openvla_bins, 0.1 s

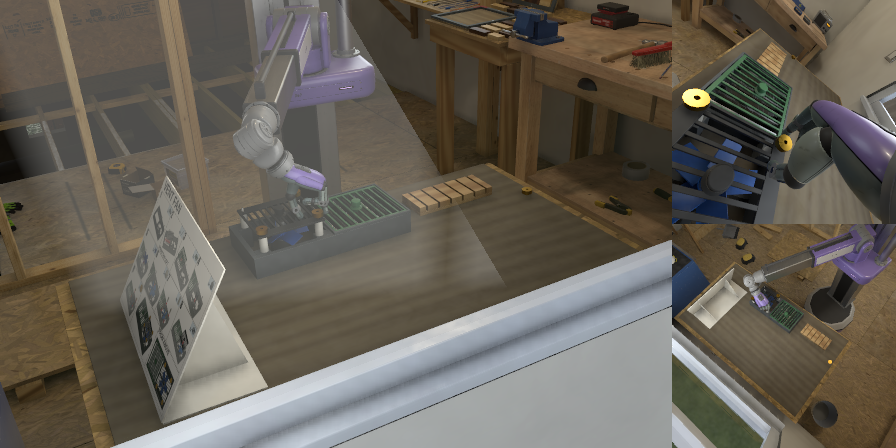R -56 -29 1625, 7 88 48, 96 -19 21, 22, tips 15 21 122, 15 80 123, 6 36 87, -9 32 78, -18 32 70. Base. Camera 870, -7 -88 -48

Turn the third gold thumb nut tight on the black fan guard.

128 128 128 128 128 128 58 128 128 128 128 128 128 128 128 128 128 128 128 128 128 128 128 128 128
